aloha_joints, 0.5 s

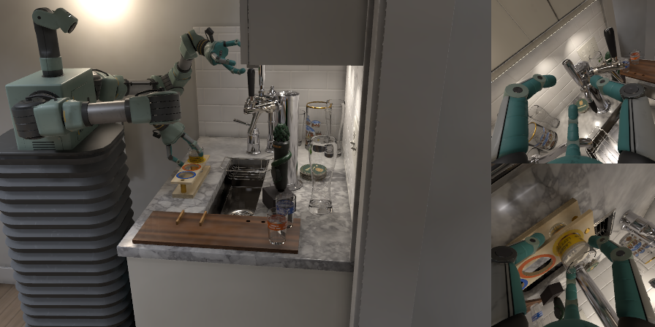R joints 94 1 -103 121 79 -100 131, 435 121 92, 57 26 -78, 70 35 62, 74, tips 0 -57 147, 35 16 152, -36 16 152. L joints 72 45 -33 111 88 -71 128, 613 171 410, 77 -60 -21, -61 -79 1, 61, tips 0 38 147, 33 -19 147, -33 -19 146. Torso joints 413. Base. Camera 681 -1472 678, -3 93 -37, 100 3 -2
[1.259, 0.791, -0.578, 1.935, 1.529, -1.246, 2.234, 0.43, 0.000, 0.038, 0.147, 0.033, -0.019, 0.147, -0.033, -0.019, 0.146, 1.649, 0.010, -1.795, 2.107, 1.382, -1.743, 2.294, 0.52, 0.000, -0.057, 0.147, 0.035, 0.016, 0.152, -0.036, 0.016, 0.152, 0.413, 0.000, 0.000, 0.000]

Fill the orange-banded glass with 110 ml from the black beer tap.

[1.263, 0.775, -0.587, 1.963, 1.520, -1.247, 2.256, 0.42, 0.000, 0.038, 0.146, 0.034, -0.019, 0.147, -0.034, -0.019, 0.147, 1.818, 0.041, -1.707, 2.186, 1.569, -1.751, 2.319, 0.71, 0.000, -0.065, 0.147, 0.047, 0.027, 0.147, -0.047, 0.027, 0.147, 0.413, 0.000, 0.000, 0.000]
